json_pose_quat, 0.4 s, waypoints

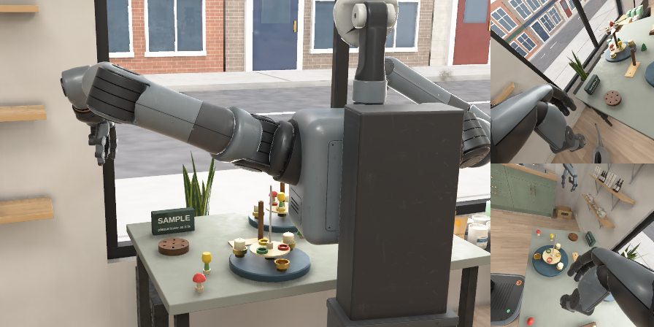R 470 -125 312, -30 -5 -95, 39 91 -17, 37, tips 17 20 123, 26 74 125, 6 73 125, -13 40 66. L 459 529 312, 0 0 -100, -96 27 -1, 48, tips 17 -15 124, 26 -79 125, 6 -79 125, -13 -40 67. Base. Camera -1097 447 670, 96 -17 -24, -17 -98 1
{"right": {"position": [0.470, -0.125, 0.312], "rotation": [0.142, -0.209, -0.966, 0.055], "gripper": 0.037, "thumb": [0.017, 0.020, 0.123], "index": [0.026, 0.074, 0.125], "middle": [0.006, 0.073, 0.125], "ring": [-0.013, 0.040, 0.066]}, "left": {"position": [0.459, 0.529, 0.312], "rotation": [0.001, -0.605, 0.796, -0.003], "gripper": 0.048, "thumb": [0.017, -0.015, 0.124], "index": [0.026, -0.079, 0.125], "middle": [0.006, -0.079, 0.125], "ring": [-0.013, -0.040, 0.067]}, "base": [0.000, 0.000, 0.000]}

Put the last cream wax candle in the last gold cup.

{"right": {"position": [0.430, -0.216, 0.317], "rotation": [0.050, -0.010, -0.999, 0.012], "index": [0.026, 0.073, 0.125]}, "left": {"rotation": [0.001, -0.605, 0.796, -0.002], "index": [0.027, -0.079, 0.125], "middle": [0.006, -0.080, 0.125], "ring": [-0.013, -0.040, 0.066]}}
